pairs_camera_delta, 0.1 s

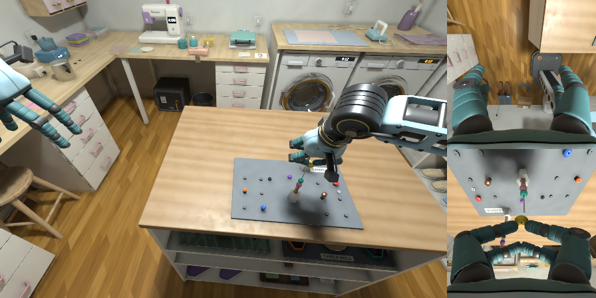R 224 24 519, 4 38 93, -100 -6 6, 7, tips 19 -12 108, 19 12 109, -19 5 108, -19 -6 108. L -350 -30 363, 0 70 72, 100 6 -6, 112, tips 19 66 131, 19 -66 131, -19 -66 131, -19 66 131. Base. Camera 563, 0 -70 -72

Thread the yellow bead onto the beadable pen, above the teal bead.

R: position x=-3 y=+2 z=+0 rotation rx=-0.1 ry=-0.2 rz=+0.0 grip=-7 thumb thumb_x=+0 thumb_y=+2 thumb_z=-1 index index_x=+0 index_y=-4 index_z=-2 middle middle_x=+0 middle_y=-3 middle_z=-1 ring ring_x=+0 ring_y=+3 ring_z=-2 | L: position x=+0 y=+0 z=+0 rotation rx=+0.0 ry=+0.0 rz=+0.0 | base forward=+0 left=+0 turn_left=+0.0
